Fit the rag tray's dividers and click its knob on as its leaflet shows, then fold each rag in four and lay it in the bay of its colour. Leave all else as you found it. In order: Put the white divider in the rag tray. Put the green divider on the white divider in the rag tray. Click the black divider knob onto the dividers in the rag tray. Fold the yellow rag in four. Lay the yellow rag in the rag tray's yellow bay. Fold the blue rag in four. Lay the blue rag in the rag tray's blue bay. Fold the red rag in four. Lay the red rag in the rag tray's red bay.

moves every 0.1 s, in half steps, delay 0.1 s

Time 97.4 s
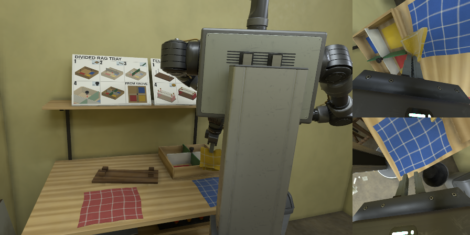C512 R600618512466594500499500600016e683540503 L551606540498594535476534409002e516507550

L550506515508462491500
L550506515508464491500
L545506514508466491500
L530504507507478493500
hold
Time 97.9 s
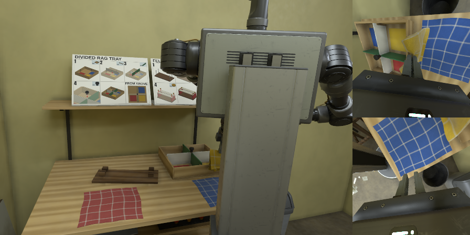C512 R600618512466594500499500600016e683540503 L564608544493591541510542410002e530509545

hold
hold
hold
hold
hold
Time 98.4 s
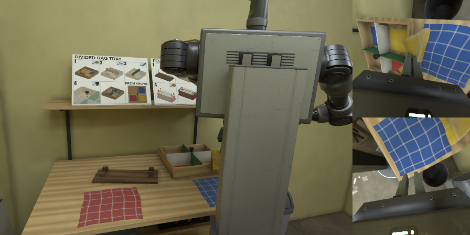C512 R600618512466594500499500600016e683540503 L565608544493590543514543411002e532510545

hold
hold
hold
hold
L489518537
